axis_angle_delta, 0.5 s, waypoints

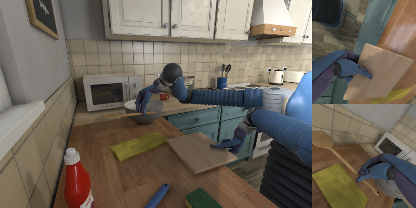R 769 -393 163, 26 4 -96, 51 -86 10, 9, tips 14 35 144, 22 58 142, 5 58 142, -11 56 138. L 503 -187 25, 92 -34 -21, 18 -11 98, 10, tips 15 -33 145, 24 -58 143, 6 -57 143, -9 -36 58. Camera 961 269 416, -35 -89 -29, -93 37 -1

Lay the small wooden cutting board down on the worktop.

right position: 5.0 8.6 -6.6; rotation: -0.40 0.75 -0.53 7.5; gripper: 0.0; thumb: 0.0 1.4 -0.1; index: -0.1 -0.7 -0.3; middle: 0.1 -0.4 -0.2; ring: 0.0 -0.2 -0.1
left position: -0.2 0.3 -1.6; rotation: 0.80 -0.17 0.57 0.8; gripper: 1.2; thumb: 0.0 0.1 0.0; index: 0.0 -0.1 0.0; middle: 0.0 -0.2 0.0
